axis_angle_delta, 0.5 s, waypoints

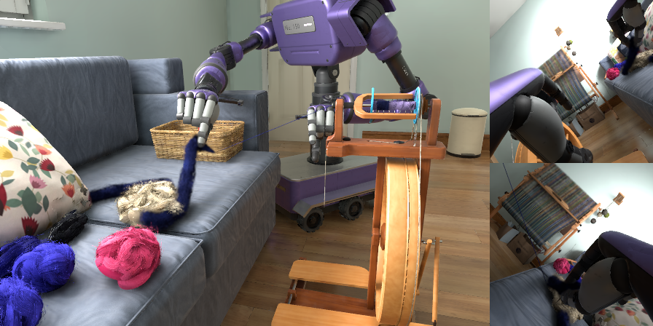R 905 487 614, 39 46 -80, 30 76 58, 0, tips 22 65 217, 29 100 219, 11 79 110, -18 76 98, -39 73 89. L 472 518 536, 47 52 -71, -49 -52 -70, 72, tips 26 -13 218, 26 -148 220, 11 -77 130, -18 -70 116, -37 -68 105. Camera 1267 1570 885, -41 -86 -29, -90 44 -4

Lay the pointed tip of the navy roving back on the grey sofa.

right position: 0.0 0.0 0.0; rotation: -0.95 0.31 -0.05 0.2; thumb: 0.5 1.3 -0.4; index: 0.2 -1.3 -0.5; middle: 0.0 0.0 0.0; ring: -0.1 0.0 0.0; little: 0.1 -0.1 0.1
left position: 6.8 -2.3 3.5; rotation: -0.87 -0.01 0.49 10.8; gripper: 4.3; thumb: 0.0 -1.9 0.0; index: 0.1 2.4 -1.4; middle: 0.0 0.0 0.0; ring: 0.0 0.0 0.0; little: 0.1 0.0 0.0
